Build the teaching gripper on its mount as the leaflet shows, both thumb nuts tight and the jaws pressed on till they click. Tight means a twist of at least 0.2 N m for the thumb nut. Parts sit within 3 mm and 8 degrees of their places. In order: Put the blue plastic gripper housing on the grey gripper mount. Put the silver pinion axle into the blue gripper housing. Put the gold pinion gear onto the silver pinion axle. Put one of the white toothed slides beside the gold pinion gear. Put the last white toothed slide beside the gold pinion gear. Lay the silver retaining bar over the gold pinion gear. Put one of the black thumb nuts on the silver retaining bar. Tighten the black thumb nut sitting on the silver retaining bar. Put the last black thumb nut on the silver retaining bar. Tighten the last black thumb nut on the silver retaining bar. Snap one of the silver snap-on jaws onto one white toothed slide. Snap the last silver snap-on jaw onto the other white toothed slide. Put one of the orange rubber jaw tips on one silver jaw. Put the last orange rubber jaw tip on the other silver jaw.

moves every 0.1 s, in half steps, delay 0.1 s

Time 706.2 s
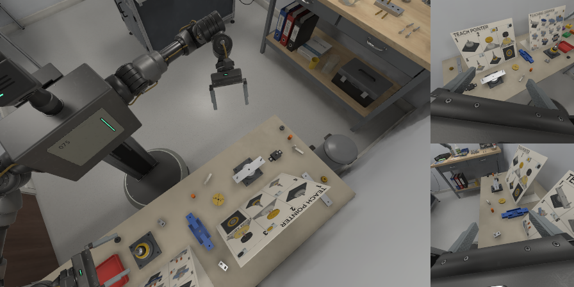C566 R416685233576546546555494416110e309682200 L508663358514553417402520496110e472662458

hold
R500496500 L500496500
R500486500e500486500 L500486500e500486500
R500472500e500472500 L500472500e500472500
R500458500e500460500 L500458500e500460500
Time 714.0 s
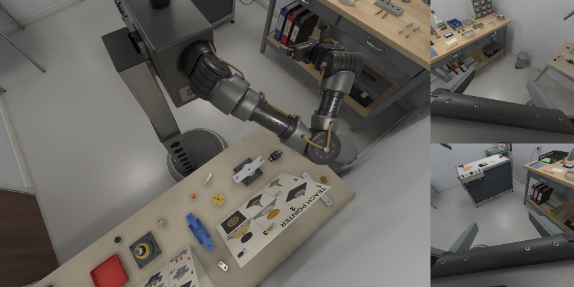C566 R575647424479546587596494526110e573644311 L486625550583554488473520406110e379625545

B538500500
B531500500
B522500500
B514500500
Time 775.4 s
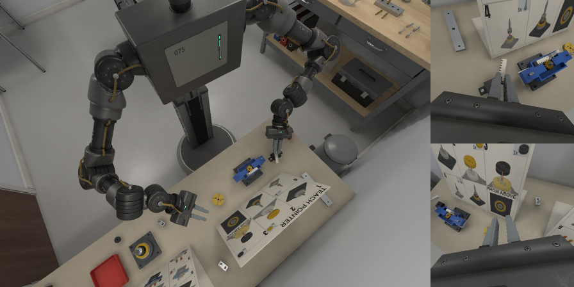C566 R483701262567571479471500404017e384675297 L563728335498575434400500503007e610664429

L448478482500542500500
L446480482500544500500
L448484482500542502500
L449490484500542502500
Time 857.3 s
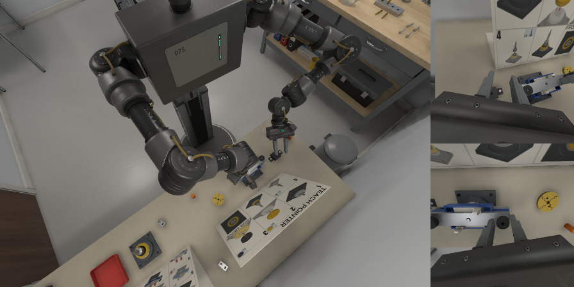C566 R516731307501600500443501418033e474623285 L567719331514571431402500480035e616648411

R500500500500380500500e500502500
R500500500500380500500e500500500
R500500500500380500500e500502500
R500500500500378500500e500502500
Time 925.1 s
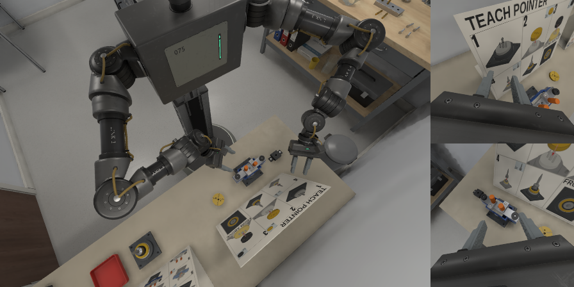C566 R509704317566575490485500401070e429633269 L576702303490571430401500514038e618627399

hold
hold
hold
hold
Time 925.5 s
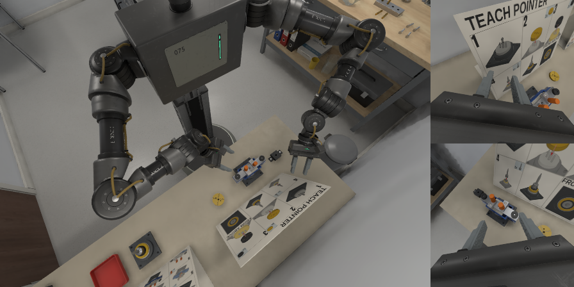C566 R509704317566575490485500401070e429632269 L576702303490571430401500514038e618627399

hold
hold
hold
hold
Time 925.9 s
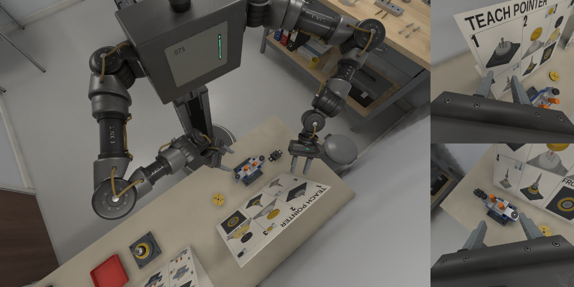C566 R509704317565575490485500401070e429632269 L576702303490571430401500514038e618627399

done
